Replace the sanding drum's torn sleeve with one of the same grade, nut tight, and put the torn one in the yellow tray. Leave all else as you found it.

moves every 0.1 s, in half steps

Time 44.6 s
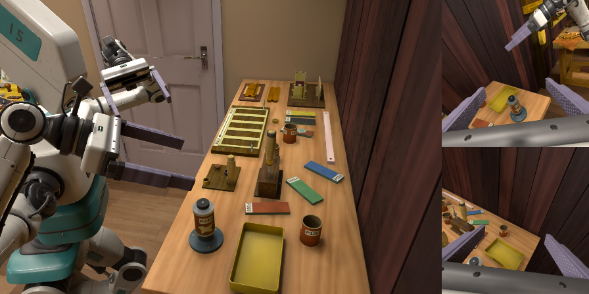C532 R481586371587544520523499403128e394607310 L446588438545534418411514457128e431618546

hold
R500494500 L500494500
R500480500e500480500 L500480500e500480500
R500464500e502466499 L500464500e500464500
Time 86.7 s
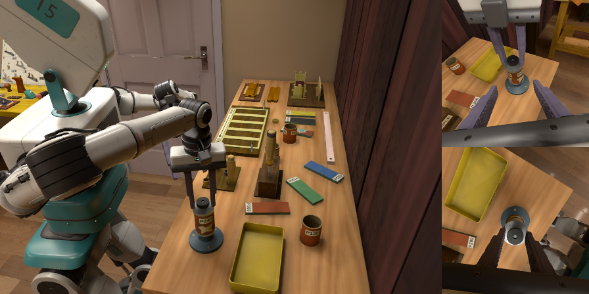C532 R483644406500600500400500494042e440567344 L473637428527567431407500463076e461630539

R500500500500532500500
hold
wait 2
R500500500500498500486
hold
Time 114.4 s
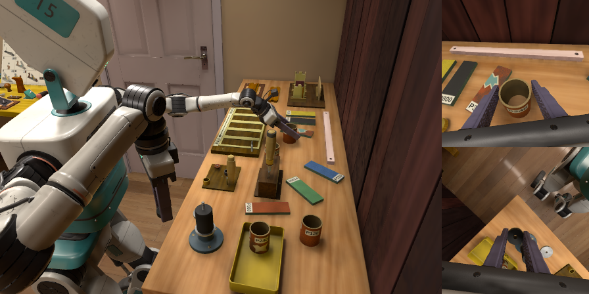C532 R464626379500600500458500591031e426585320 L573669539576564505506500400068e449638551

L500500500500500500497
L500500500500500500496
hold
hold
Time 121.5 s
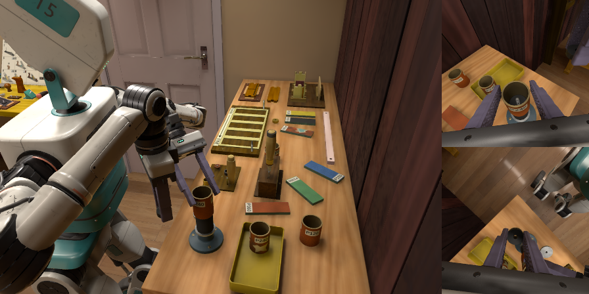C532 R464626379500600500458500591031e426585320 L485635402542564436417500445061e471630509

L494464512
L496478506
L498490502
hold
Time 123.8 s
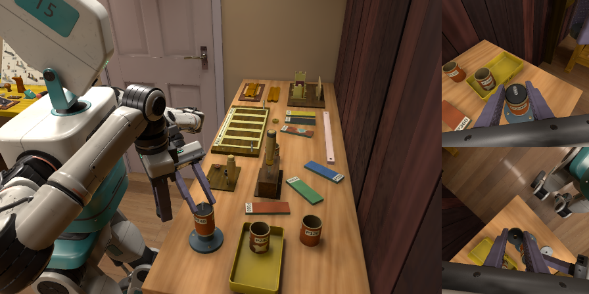C532 R463626379500600500458500591031e426585320 L484646404543563435417500445044e468637513

hold
hold
L500504502504500502534
L500498502
R500500500 L500488500
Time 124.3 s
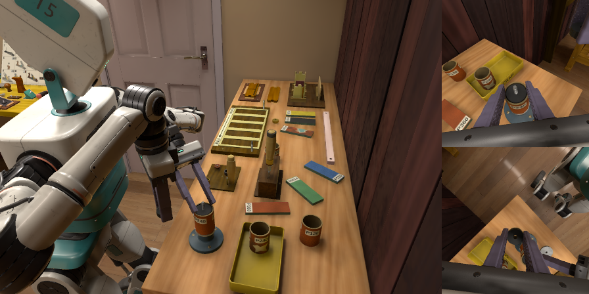C532 R464626379500600500458500591031e426585320 L484646404543564436417500445044e468636513

L498480504500502500500
L492490516500506500500
L486508530502508500500
L480530546502510502500
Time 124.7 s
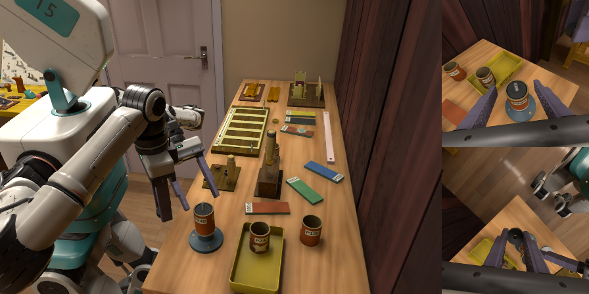C532 R464626379500600500458500591031e426585320 L482645408540565435415500448078e468636517

L478544558502512502500
L484554566
L492560566
L496560562502500502500
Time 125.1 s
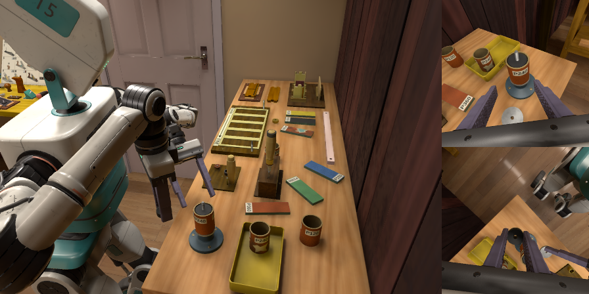C532 R464626379500600500458500591031e426585320 L478656421536565434412500452078e459642535

L498554556502498502500
L500540542
L500526526502498500500
L502512512502498500500
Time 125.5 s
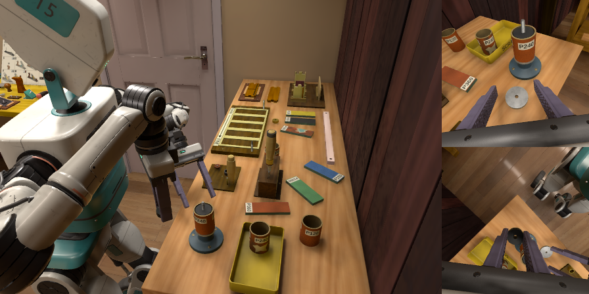C532 R464626379500600500458500591031e426585320 L478665431537566435413500451078e450645546

hold
hold
L500500500
L500502500
L502512496
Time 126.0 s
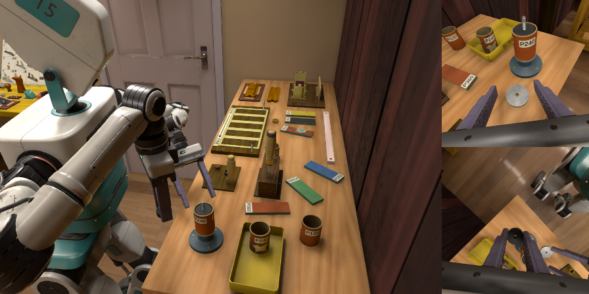C532 R464626379500600500458500591031e426585320 L478666431537567435413500451078e450645546

L504522492
L506532490
L506538490
L504534494
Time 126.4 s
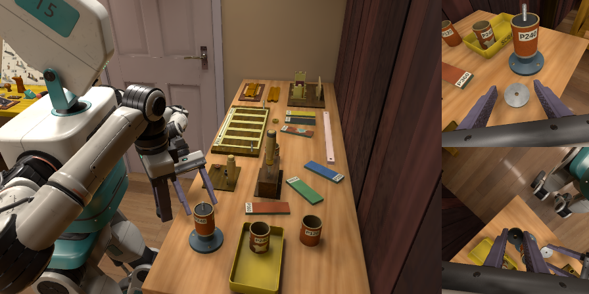C532 R464626379500600500458500591031e426585320 L480672429537567435413500451078e448649545

L500524498
hold
L500502500
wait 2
L500500500500500500474
hold
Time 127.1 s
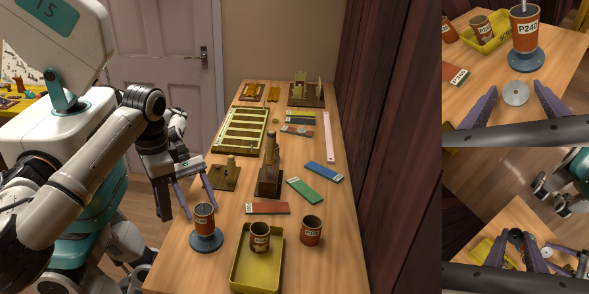C532 R464626379500600500458500591031e426585320 L480676429537567435413500451078e447650545

hold
hold
hold
hold
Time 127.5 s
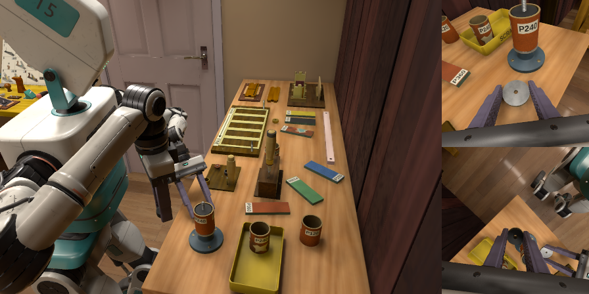C532 R464626379500600500458500591031e426585320 L480676429537567435413500451056e447650545

L500490500
L500474500
L500450498500498500500
L500426496500496500500e538466482
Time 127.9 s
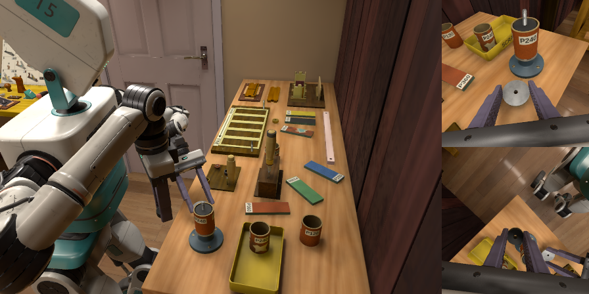C532 R464626379500600500458500591031e426585320 L480668429537567436414500450056e449648544

L502412492500494500500
L502406484500492500500
L502406474500490500500
L502410462500488500500
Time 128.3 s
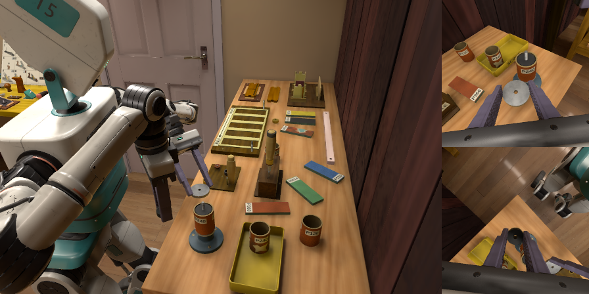C532 R464626379500600500458500591031e426585320 L480647425542567438417500444056e461639534

L506422448500488500500
L510436434500492500500
L514456426500500500500
L516482428498508498500
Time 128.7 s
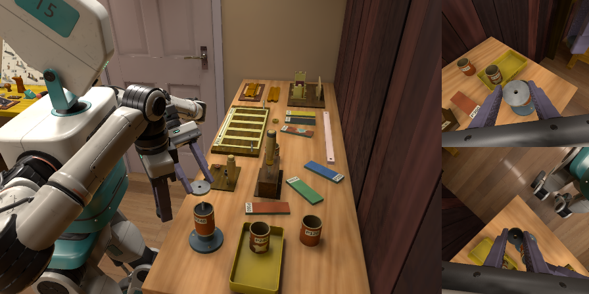C532 R464626379500600500458500591031e426585320 L482635410543568440419500441056e471628514

L514504444498510498500
L508518470
L504518490
L502510498
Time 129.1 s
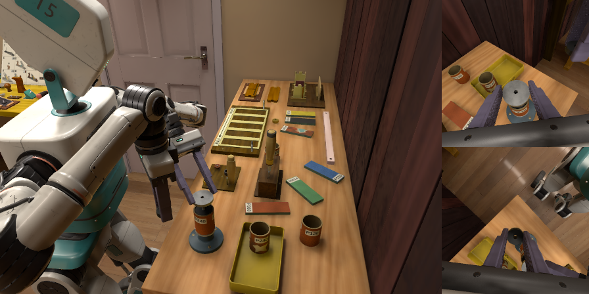C532 R464626379500600500458500591031e426585320 L484638404541567438417500444056e471629509

hold
hold
hold
L498506502
L498510500
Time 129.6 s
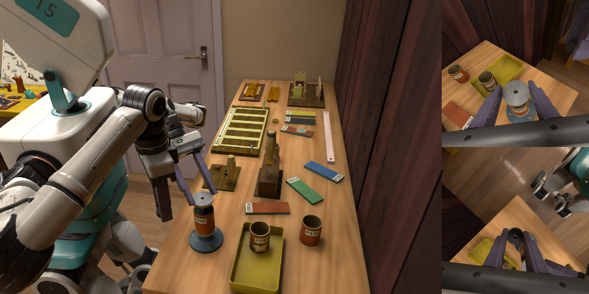C532 R464626379500600500458500591031e426585320 L484639404542567438417500444056e471630509

L500512500
L500512500
L500516500
L498522500
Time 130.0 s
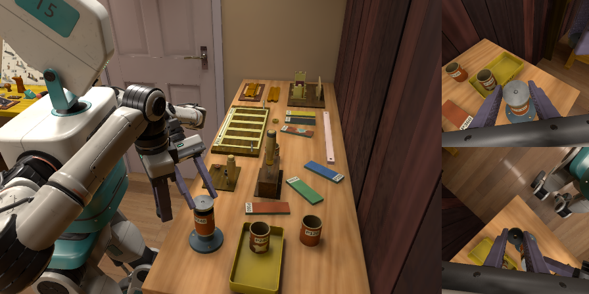C532 R464626379500600500458500591031e426585320 L484642404542567438417500444056e470632510

L498522500
L500520500
L500512500
hold
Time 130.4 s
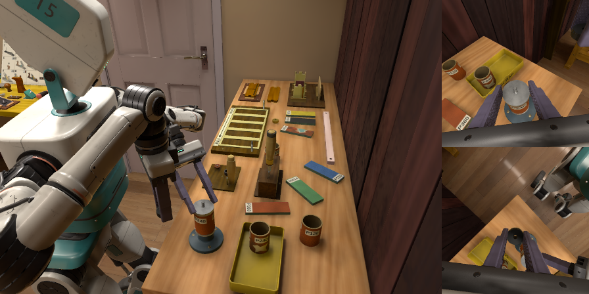C532 R464626379500600500458500591031e426585320 L484646404542567438417500444056e469634511

hold
L500500500500500500521
hold
hold
hold
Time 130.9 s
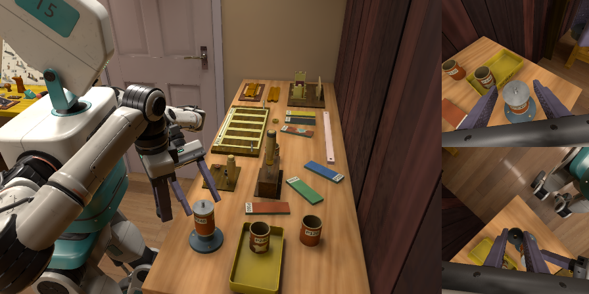C532 R464626379500600500458500591031e426585320 L484646404542567438417500444077e469634511

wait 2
R502500502 L500498502
R510504512500496500500 L494492510500502500500
R520508526500492500500 L490482524500504500500
R534514546500486500500 L486476544500508500500
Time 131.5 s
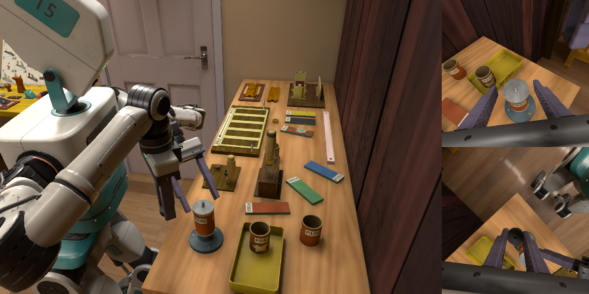C532 R466627382500600500456500590031e429585322 L483644406541567438416500445077e469634513

R546520562500480498500 L480474562500514500500
R550524572500480498500 L480474576500516500500
R550528574500480498500e556496558 L480474582500516502500
R548530566500480498500e548500554 L478476578500516502500
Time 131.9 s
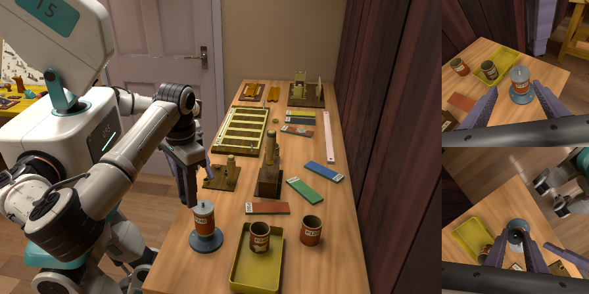C532 R476632397500600500443500582031e442584333 L478638422534567433411500455077e465632531

R540532556500484500500e540506548 L480478570500514500500
R526532536502490500500 L486482552502510500500
R512528516502494498500 L490488532502506500500
R504516504 L494494514500504500500
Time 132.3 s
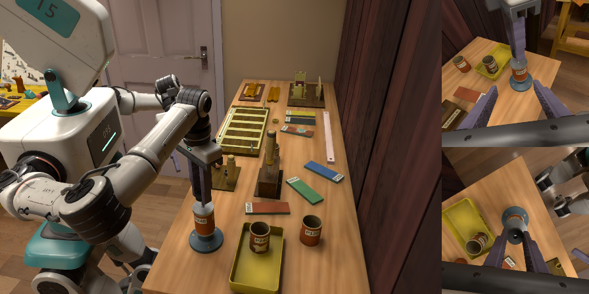C532 R483639406500600500435500576031e448586340 L475634434528567431407500462077e459631543

hold
hold
hold
R500506498
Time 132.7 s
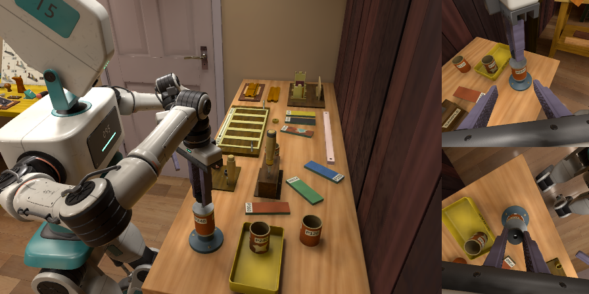C532 R483640406500600500435500576031e448586340 L475633435528567431407500463077e459631544

R500512498
R500514498
R500514500
R500514500
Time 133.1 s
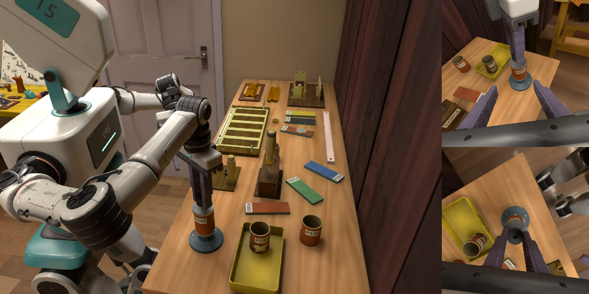C532 R483643406500600500435500576031e448588340 L475634435528567431407500463077e459631544

R500512500500502500500
R500508500500516500500
R500504500500534500500
R500504500500558502500
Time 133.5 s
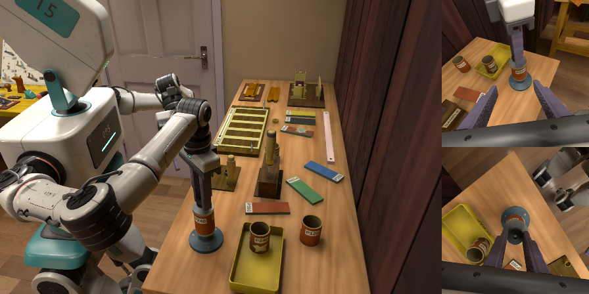C532 R483644406500600500450500587031e448588339 L475633435528567431407500463077e459631544

R500504500500578502500e496486502
R500504500500592500500
R500504500500602500500
R500504500500606500500
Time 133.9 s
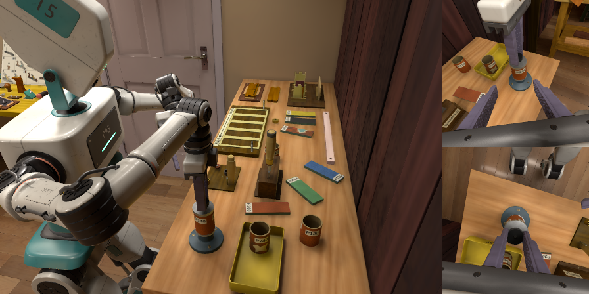C532 R483644406500600500520500598031e447585340 L475634435528567431407500463077e459631544

R500504500500606500500e494480502
R500504500500606500500
R500504500500606500500
R500504500500606500500e492482502
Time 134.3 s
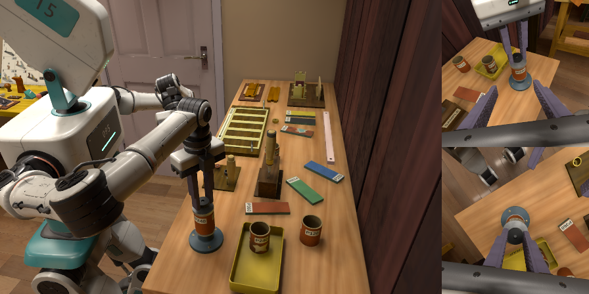C532 R483644406500600500584500554031e446581340 L475634435528567431407500463077e459631544

R500504500500606500500
R500504500500606500500
R500504500500606500500e492480504
R500504500500606500500
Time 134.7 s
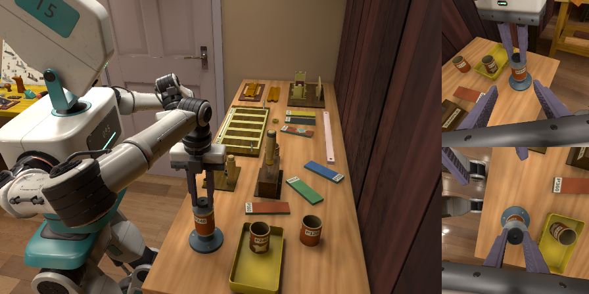C532 R483644406500600500597500476031e444577341 L475634435528567431407500463077e459631544

R500504500500606500500
R500504500500606500500e490478506
R500504500500606500500
R500504500500606500500
